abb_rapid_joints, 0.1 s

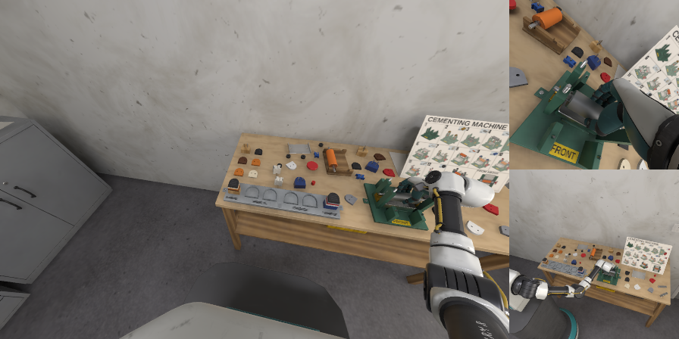R joints 32 36 63 41 -63 -18, 559 -519 77, 0 0 -100, 100 1 0, 33, tips 14 23 124, 22 70 125, 4 71 126, -13 71 122, -28 66 109. Torso joints 388. Base. Camera 77 8 687, 64 13 -76, 19 -98 -1
MoveAbsJ [32.3,35.9,63.1,41.0,-63.2,-18.3], vmax, fine, tool0;
g_MoveTo 33.2;
Set_thumb [14.0,22.5,124.2];
Set_index [21.6,70.4,125.3];
Set_middle [3.6,71.0,125.6];
Set_ring [-12.6,71.3,122.1];
Set_little [-27.7,66.1,109.1];
Set_torso [388.0];
Set_base [0.0,0.0,0.0];

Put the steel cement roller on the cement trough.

MoveAbsJ [32.8,36.0,62.5,41.6,-63.5,-18.5], vmax, fine, tool0;
g_MoveTo 18.2;
Set_thumb [16.8,64.4,106.2];
Set_index [20.6,48.2,118.3];
Set_middle [4.8,57.3,121.2];
Set_ring [-12.6,64.9,119.8];
Set_little [-27.4,64.0,108.7];
Set_base [-0.1,0.1,0.0];
